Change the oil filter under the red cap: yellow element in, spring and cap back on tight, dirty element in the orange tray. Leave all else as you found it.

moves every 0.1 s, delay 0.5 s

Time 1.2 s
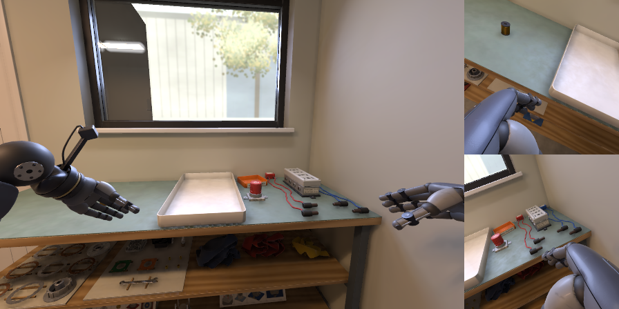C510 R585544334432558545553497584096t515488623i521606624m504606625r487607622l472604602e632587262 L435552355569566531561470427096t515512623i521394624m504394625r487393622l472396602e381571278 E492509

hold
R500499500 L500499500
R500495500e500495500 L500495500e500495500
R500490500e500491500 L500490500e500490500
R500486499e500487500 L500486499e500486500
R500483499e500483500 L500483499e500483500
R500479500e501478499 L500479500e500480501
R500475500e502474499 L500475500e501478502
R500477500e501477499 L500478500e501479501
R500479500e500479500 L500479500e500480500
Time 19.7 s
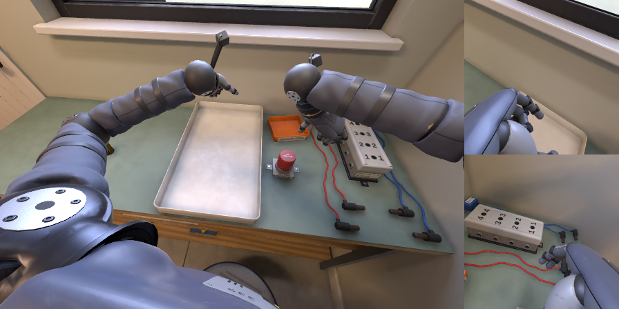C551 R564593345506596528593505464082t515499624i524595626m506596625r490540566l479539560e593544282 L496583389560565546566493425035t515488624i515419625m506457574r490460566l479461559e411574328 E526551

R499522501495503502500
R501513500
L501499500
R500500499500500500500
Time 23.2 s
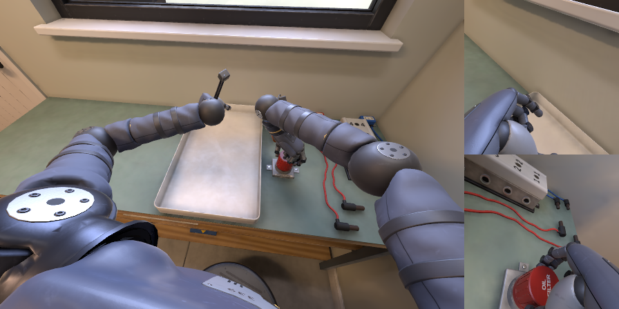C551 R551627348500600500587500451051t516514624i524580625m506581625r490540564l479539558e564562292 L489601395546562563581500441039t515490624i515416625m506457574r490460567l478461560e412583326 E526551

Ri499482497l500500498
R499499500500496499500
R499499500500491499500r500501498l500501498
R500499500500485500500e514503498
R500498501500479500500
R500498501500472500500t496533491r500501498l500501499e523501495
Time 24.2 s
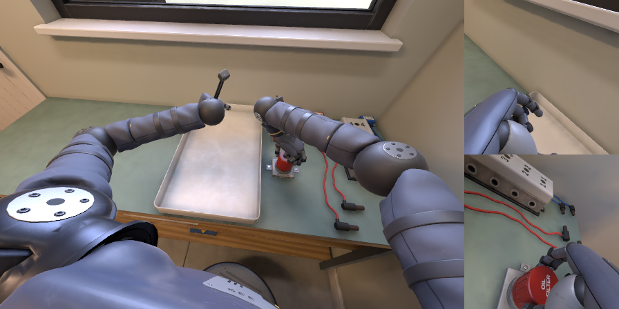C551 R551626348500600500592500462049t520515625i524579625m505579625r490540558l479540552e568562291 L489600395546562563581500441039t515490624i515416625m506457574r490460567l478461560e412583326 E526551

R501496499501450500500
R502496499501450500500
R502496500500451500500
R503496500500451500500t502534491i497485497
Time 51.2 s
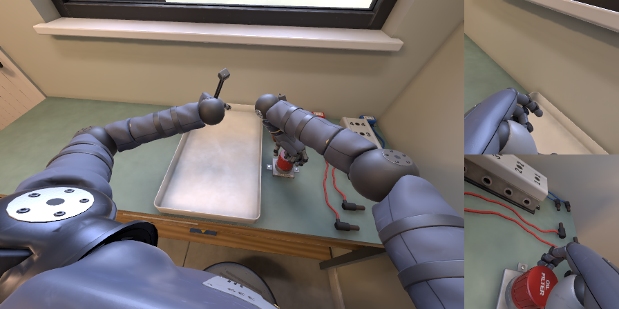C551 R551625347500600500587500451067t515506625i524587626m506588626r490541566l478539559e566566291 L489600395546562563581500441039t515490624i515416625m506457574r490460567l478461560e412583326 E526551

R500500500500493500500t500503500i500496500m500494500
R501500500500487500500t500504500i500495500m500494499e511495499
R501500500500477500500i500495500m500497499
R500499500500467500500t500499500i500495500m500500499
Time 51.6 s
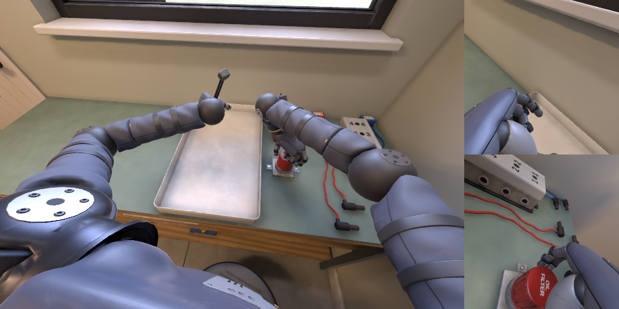C551 R551625347500600500587500451064t515507625i524586626m506585626r490541566l478539559e566566291 L489600395546562563581500441039t515490624i515416625m506457574r490460567l478461560e412583326 E526551

R500499500500457500500t500500499i500499500m500499500
R500499500500451500500t500512498i499494499m500493498r500500499l501500499
R500499499500449500500t501527496i499488498m500487497r500500497l501500497
R500498499500449500500t502534493i499484497m500483495
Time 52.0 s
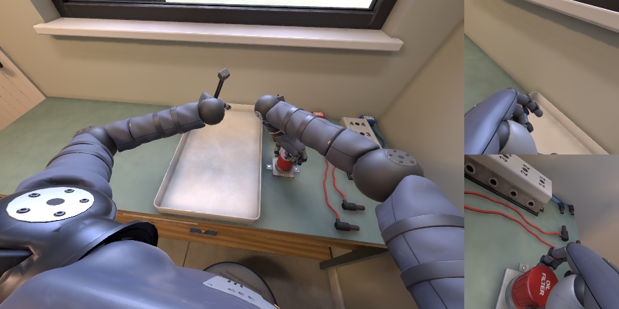C551 R551625347500600500592500461055t515511625i524581626m506580626r490541566l478539559e569565290 L489600395546562563581500441039t515490624i515416625m506457574r490460567l478461560e412583326 E526551

R500498499500449500500t501533493r500500497
R500498499500449500500t501534492i498482496m500482495r500500497l501500498
R500497499500449501500l501500498
R501497499500449501500r500500497l500500498e531490476
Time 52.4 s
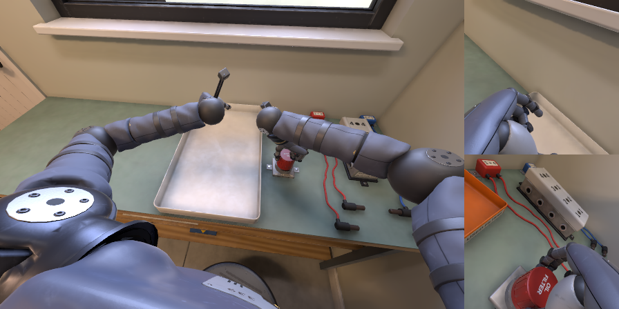C551 R551625347500600500598500522053t516511624i524579626m506579625r490541566l479539559e583561287 L489600395546562563581500441039t515490624i515416625m506457574r490460567l478461560e412583326 E526551

R501497499500452500500r500500497l500500498
R501497499500455500500
R501497499500460501500t500533492m500481495r500501497l500501498
R501497499500466501500
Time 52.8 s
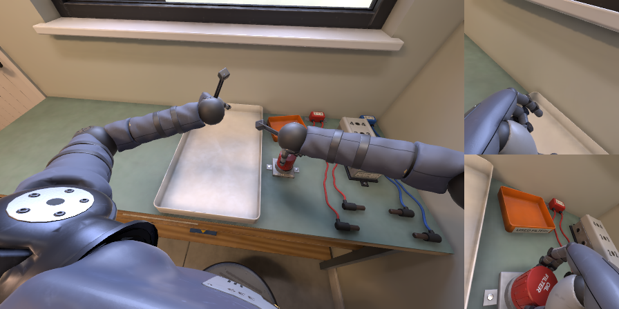C551 R551625347501600500554500584050t516514624i524578625m506578625r490540562l479539556e600557278 L489600395546562563581500441039t515490624i515416625m506457574r490460567l478461560e412583325 E526551

R501497500500470501500
R502497500500471501500t500532492i498480496r499501499l500501499
R501496500500470501500
R501496500500469500500e496531501
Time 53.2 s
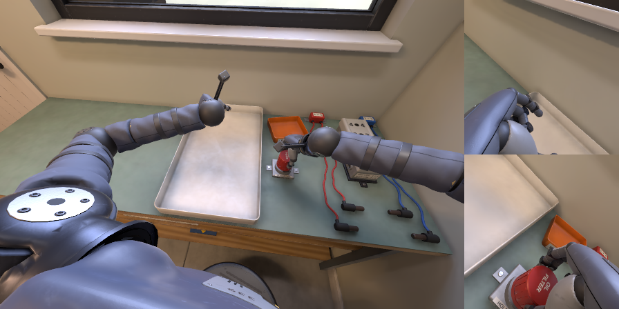C552 R551626347501600499483501599050t517514624i524579625m506579625r490540559l479539554e610554269 L489602395546562563581500441039t515490624i515416625m506457574r490460567l478461560e412584325 E526551

R501496500499468501500r500502499l500501499e490533506
R502497500499463501500
R501497500499457500500
R501497500499452500500
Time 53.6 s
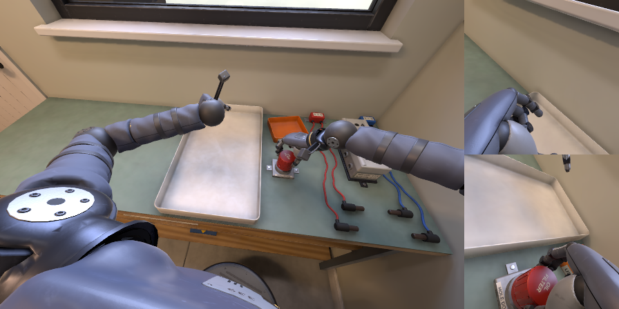C552 R551626347501600500439500579050t516514624i524579625m506579626r490541557l479540552e612555267 L489602395546562563581500441039t515490624i515416625m506457574r490460567l478461560e412583325 E526551

R501497500499450500500
R501497500499455500500
R501496500499462500500
R501496500499476500500
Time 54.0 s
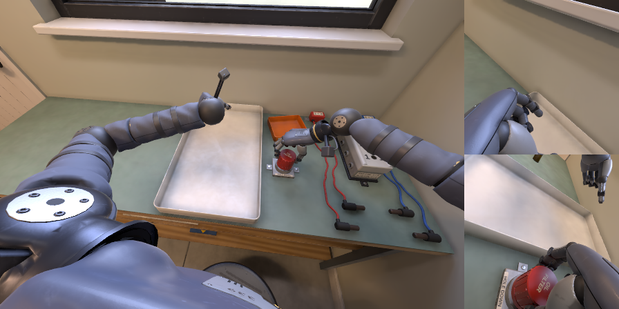C551 R551625347501600500408500539050t515514624i525579625m506579626r490543556l478542551e608565270 L489600395546562563581500441039t515490624i515416625m506457574r490460567l478461560e412583326 E526551

R501496500499491500500
hold
hold
R501497500t502529494i497483497m500482495
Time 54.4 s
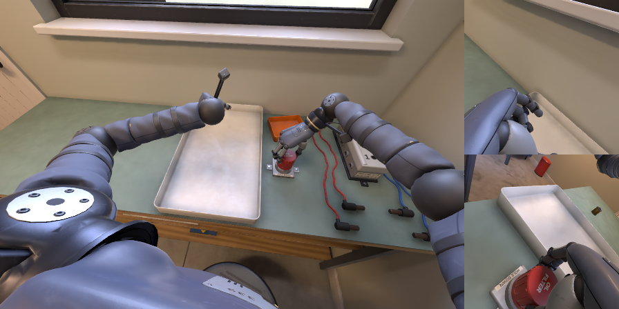C551 R551625347500600501405501469050t515514624i525578625m506579626r490543556l478542551e590568282 L489600395546562563581500441039t515490624i515416625m506457574r490460567l478461560e412583326 E526551

R501499500500502500500t501513498i499492499m500492498
R501500500500505500500t500499500i500501500m500501500
R501500500499510500500t500498500i500502500m500502500e512498496
R501501500499520500500t500497500i500503500m500503500
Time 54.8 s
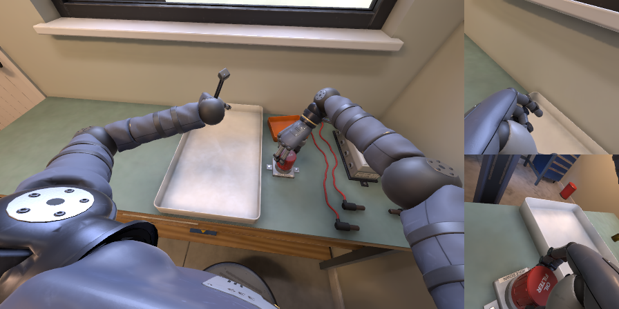C551 R551625347500600500414500449050t515514624i525578625m506579626r490543556l478542551e580566287 L489600395546562563581500441039t515490624i515416625m506457574r490460567l478461560e412583326 E526551

R501501500499531500500t500497500i500503500m500503500
R501500500500543500500t500492500i499508500m500508500r500499502l500499501
R500499499500550500500t500494500m500506500r500498506l501498505e548500469
R499499499500548501500t500497500i499504500m500503500r500498504l500498504
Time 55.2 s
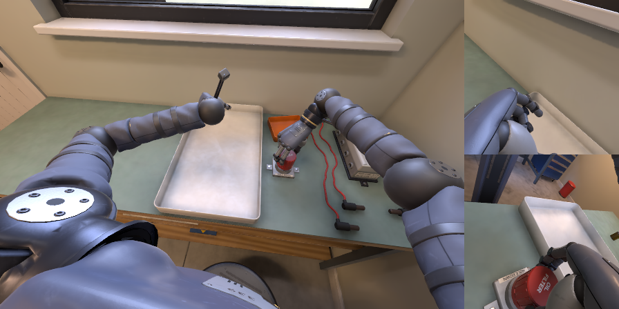C551 R551625347500600501412500452052t515513624i525579625m506580626r490543556l478542551e582567286 L489600395546562563581500441039t515490624i515416625m506457574r490460567l478461560e412583326 E526551

R499499499500544502500i500499500r500498506l501498504e530484478
R499499500500540501500i500498500r500499505l501499504
R499500500500535501500t500501500r500499505
R499500500500532501500r500500502l500500503
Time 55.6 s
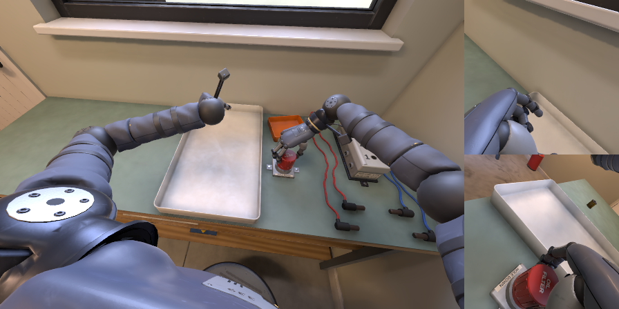C551 R551625347502600500400502493061t515509624i525584625m506585626r490543556l478542551e597568278 L489600395546562563581500441039t515490624i515416625m506457574r490460567l478461560e412583325 E526551

R500500499500532500500r500500501
R499500499500532500500r500500501e502493498
R499499500500533500500
R500500501500535500500
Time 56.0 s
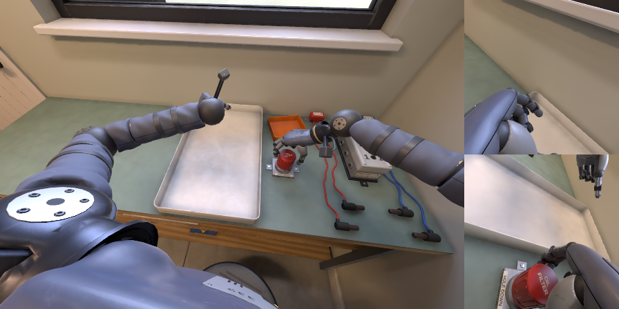C551 R551625347501600500418501557067t515506624i524588625m506588626r490540563l479539556e610562268 L489600395546562563581500441039t515490624i515416625m506457574r490460567l478461560e412583326 E526551

R500500501501541500500
R500500501501548500500e482511516
R500499501501551500500
R500499501500552500500e468509525
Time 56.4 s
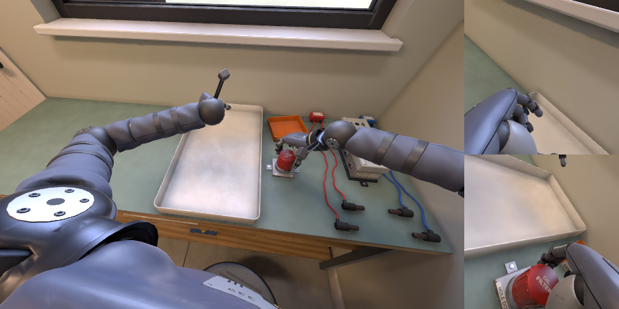C551 R551626347501600500453501588066t515506624i524587625m506588626r490540566l478539559e612556267 L489601395546562563581500441039t515490624i515416625m506457574r490460567l478461560e412583326 E526551

R500499500500553500500
R500500500499554499500e458510525
R500501500499554499500
R499500500499553500500
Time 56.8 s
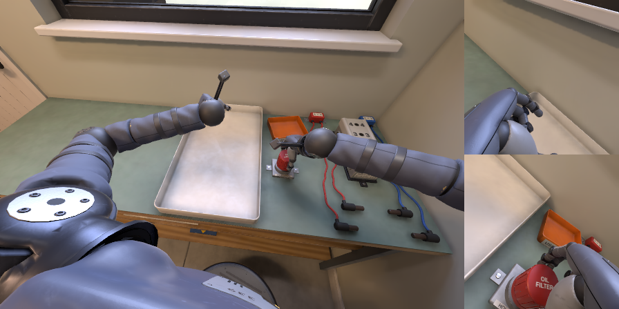C551 R551626347500600500513500599066t515506624i524587625m506588626r490540566l478539559e608560271 L489601395546562563581500441039t515490624i515416625m506457574r490460567l478461560e412583326 E526551

R499500499499553500500e456511515
R500500499499552500500e456504514
R500500499500545500500e463495512
R500500499500536500500e470489510
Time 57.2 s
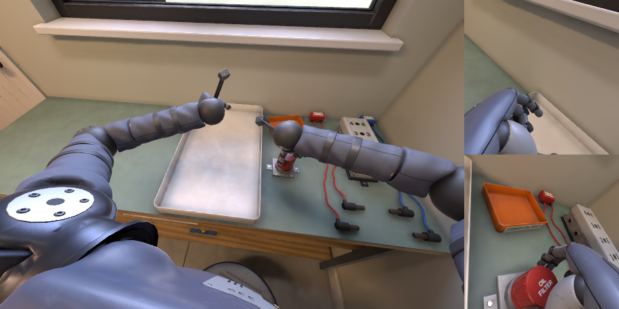C551 R551625347500600501580500560066t515506624i524587625m506588626r490540566l478539559e593564281 L489600395546562563581500441039t515490624i515416625m506457574r490460567l478461560e412583326 E526551

R500499500500522499500
R500499500500508500500
hold
hold
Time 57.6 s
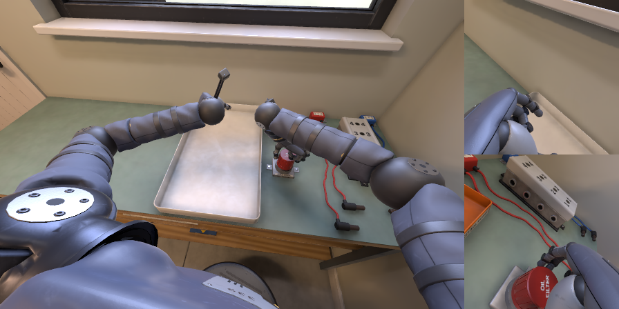C551 R551625347500600500599500484066t515506624i524587625m506588626r490540566l478539559e574568288 L489600395546562563581500441039t515490624i515416625m506457574r490460567l478461560e412583326 E526551

Rt500502500i500498500m500497500
R500500500500499500500t500505500i500495500m500495500
R500500500500498500500
R500500500500497500500t500505500i500495500m501495500
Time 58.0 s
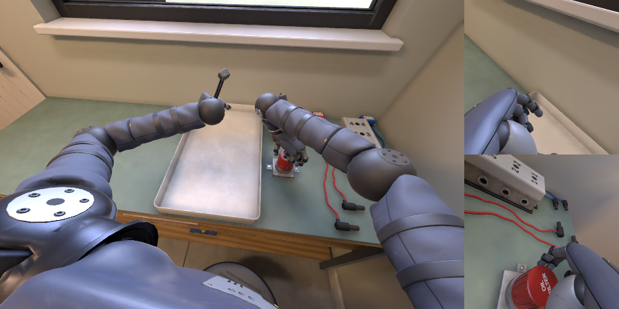C551 R551625347500600500587500450066t515506624i524587625m506588626r490540566l478539559e566565291 L489600395546562563581500441039t515490624i515416625m506457574r490460567l478461560e412583326 E526551

R500500499500493500500t500504500i500495500m501495500
R501500499500487500500t500504500i500495500m500494500e512495499
R501500500500477500500t500499500i500499500m500494500
R500499500500467500500t500506500i499497500m500497499
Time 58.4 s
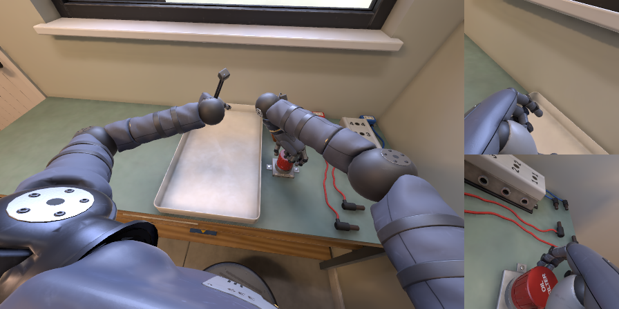C551 R551625347500600500587500451063t515508624i524585625m506585626r490540566l478539559e566566291 L489600395546562563581500441039t515490624i515416625m506457574r490460567l478461560e412583326 E526551

R500499500500458500500t501520497i499491499m500492497r500500497l501501498
R500499500500451500500t502532494i499485498m500487496
R500499500500449500500t502534492i499484497m500485495r500500497l501501497
R501498500500449500500t502534491i498482496m500483495r500500497
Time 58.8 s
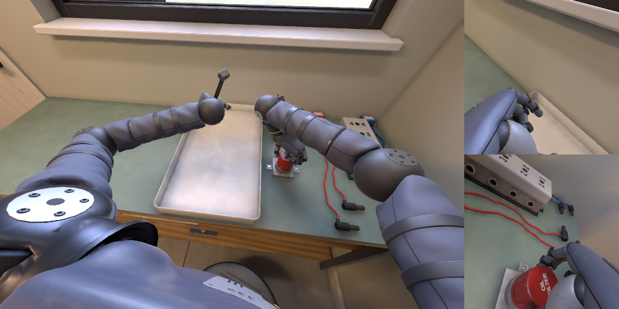C551 R551625347500600500592500461054t515511624i524580626m506580626r490540566l478539559e569565290 L489600395546562563581500441039t515490624i515416625m506457574r490460567l478461560e412583326 E526551

R501498500500449500500r500500497l500500498
R500497500500449500500i498482497r500500497l500500498
R500497500500449501500r500500497l500500498
R500497500500449501500e531490476
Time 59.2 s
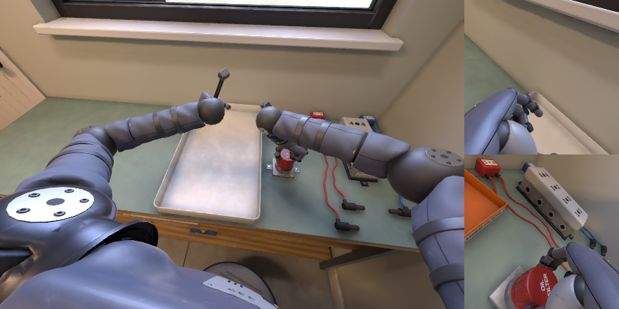C551 R551625347500600500598500521051t515513624i524579626m506579625r490540564l479540558e583561287 L489600395546562563581500441039t515490624i515416625m506457574r490460567l478461560e412583326 E526551

R500496500500452501500r500501497l500501498
R500497499500455501500
R500497499500460501500
R500496500500466501500t501533492i498480496m500482495r499501498l500501498
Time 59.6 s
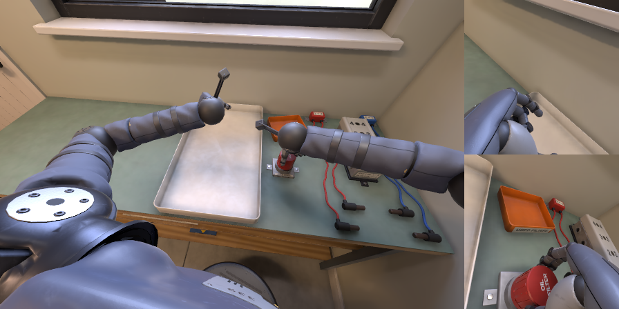C551 R551625347501600500554500584050t515514624i524579625m506578625r490540561l479540555e600557278 L489600395546562563581500441039t515490624i515416625m506457574r490460567l478461560e412583326 E526551

R500496500500470500500
R501496500500470500500
R501496500499470501500r500502499
R500496500499469501500e496528501
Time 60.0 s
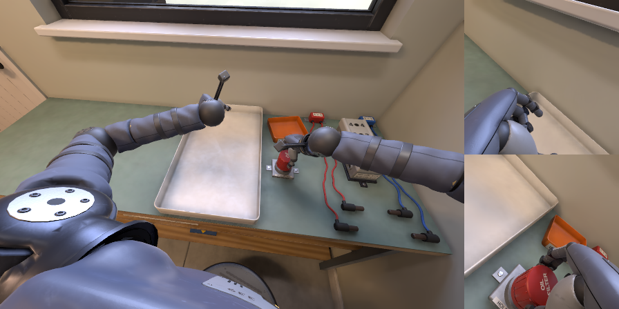C552 R551626347501600499484501599050t516515624i524580625m506579625r490541558l479541553e611555269 L489602395546562563581500441039t515490624i515416625m506457574r490460567l478461560e412584325 E526551

R500496500500468501500e491532505
R501496499499463501500
R501496499499457500500
R500496499499452500500
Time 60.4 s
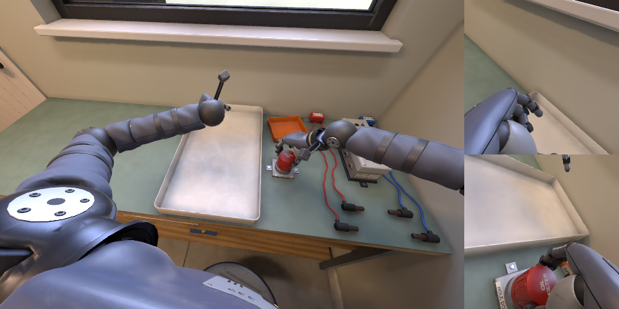C552 R551626347501600500439501579050t515514624i525580625m506579625r490542556l478542551e612555267 L489602395546562563581500441039t515490624i515416625m506457574r490460567l478461560e412584325 E526551

R500496499499450500500
R500496499500454500500
R500496499500462500500
R500496499500476500500
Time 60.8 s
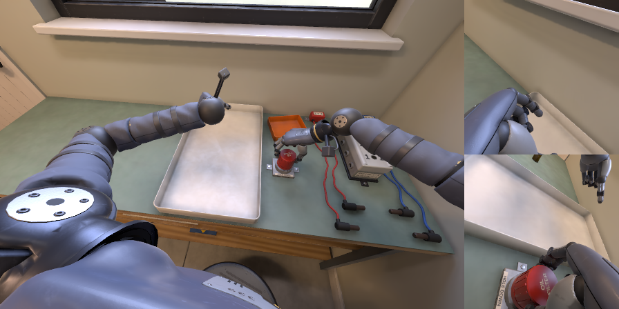C552 R551624347500600500408500539050t515515624i525580625m506579626r490543555l478542551e608565270 L489600395546562563581500441039t515490624i515416625m506457574r490460567l478461560e412583325 E526551

hold
R501496499500498500500
hold
hold
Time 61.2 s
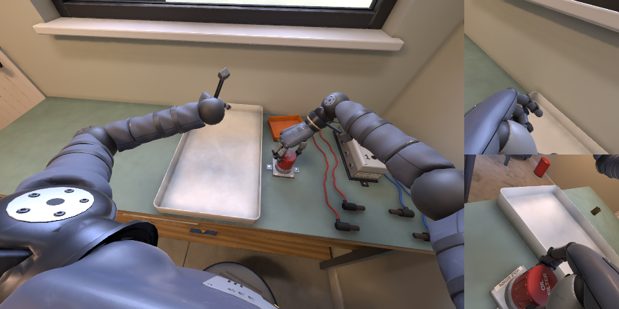C552 R551624347500600500405500469050t514515624i525579625m506579626r490543555l478542551e589567282 L489600395546562563581500441039t515490624i515416625m506457574r490460567l478461560e412583325 E526551

R501497499500501499500t503530493i497483497m500483495
R501498499500502499500t501514498i499492499m500492498
R501499499500504500500t500499500i500501500m500501500
R501500499500509500500t500498500i501502500m500502500e514499494
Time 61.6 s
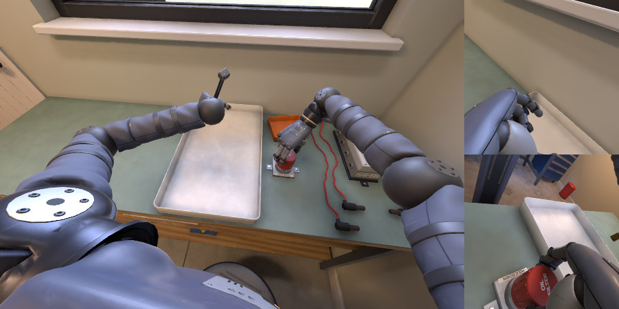C552 R551624347499600500414500450050t514515624i525579625m506579626r490543555l478542551e580566286 L489600395546562563581500441039t515490624i515416625m506457574r490460567l478461560e412583325 E526551

R501501500500520500500t501497500i500503500m500503500
R501501500500531500500t501497500i500504500m500503500
R501502499500542500500t501491500i499508500m500508500r500499502l500499501e549504471
R500501499501549500500t501494500i499506500r500498506l501498505
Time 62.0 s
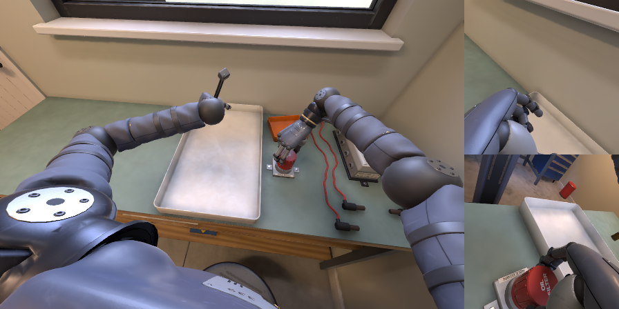C551 R551624347500600500413500450050t514514624i524580625m507579626r490543555l478542551e581566286 L489600395546562563581500441039t515490624i515416625m506457574r490460567l478461560e412583325 E526551

R499500499501548501500t501497500i499502500m500503500r500498505l500498504
R499499499501544501500r500497504l501498504e530485478
R499500499500539501500m500498500r500498504l501499504
R499500499500535501500t500501500l501500504e514475490
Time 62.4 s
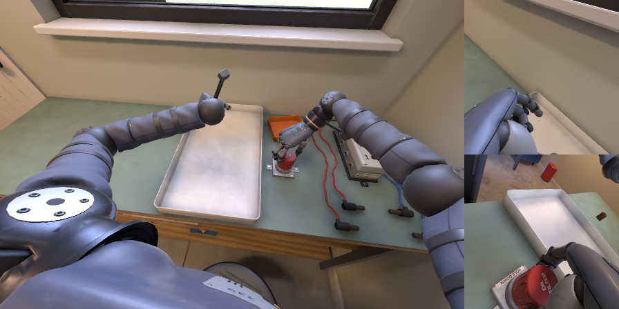C551 R551625347501600500403501477057t514511624i525583625m507583626r490543555l478542551e591567282 L489600395546562563581500441039t515490624i515416625m506457574r490460567l478461560e412583326 E526551

R499500500500532501500
R500500500500531500500r500500502e504486497
R499501499500532500500l500500501
R499500499500534500500r500501501e499502501
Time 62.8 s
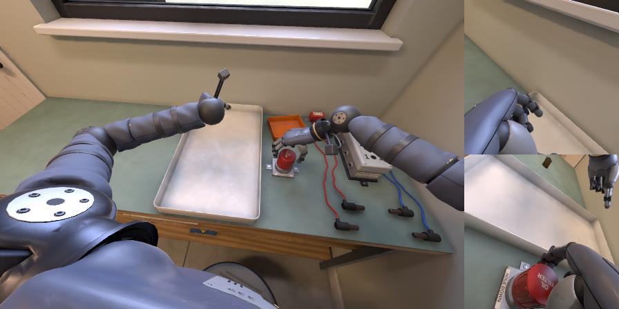C551 R551625348501600500411501545068t515506624i524588625m507589626r490541561l478539555e608564270 L489600395546562563581500441039t515490624i515416625m506457574r490460567l478461560e412583326 E526551

R500499500500535500500r500501501
R500499501501541500500
R500499502501547500500e482509516
R500500501500551500500
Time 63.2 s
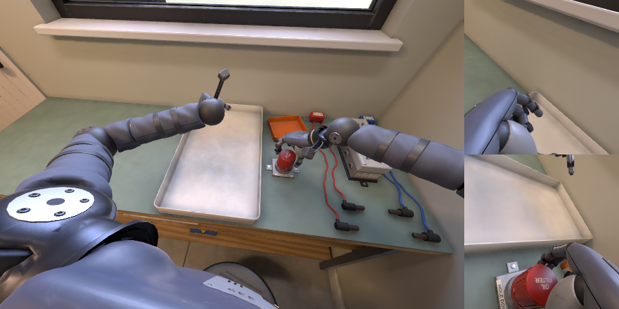C551 R551625347501600500443501582066t515506624i524588625m507587626r490539564l479539559e612556267 L489601395546562563581500441039t515490624i515416625m506457574r490460567l478461560e412583326 E526551

R499500500500553500500e468508525
R499501500500553500500
R500500501500553499500
R500500500499553499500e456511522
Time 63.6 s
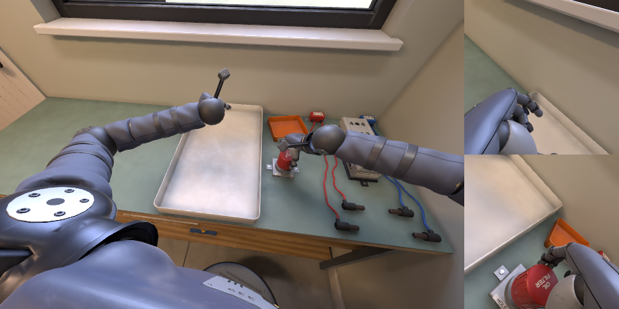C551 R551625347500600500495500600066t515506624i524588625m507587626r490540566l479539560e610558269 L489600395546562563581500441039t515490624i515416625m506457574r490460567l478461560e412583326 E526551

R500500499499553500500
R500500499499553500500
R499501498499553500500e456505514
R499501499500546500500e462494512
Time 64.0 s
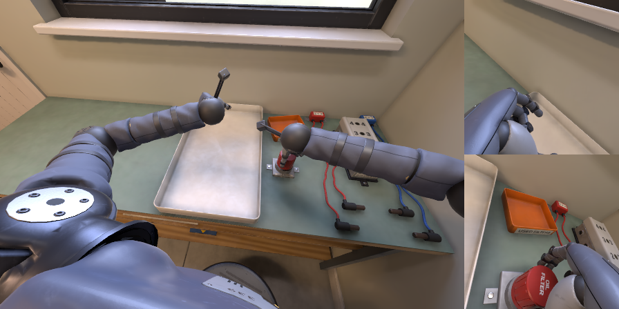C551 R551624347499600501566500575066t515506624i524588625m507587626r490540566l479539560e598562279 L489600395546562563581500441039t515490624i515416625m506457574r490460567l478461560e412583326 E526551

R500499500500536499500e470489508
R501499499500522500500
hold
hold
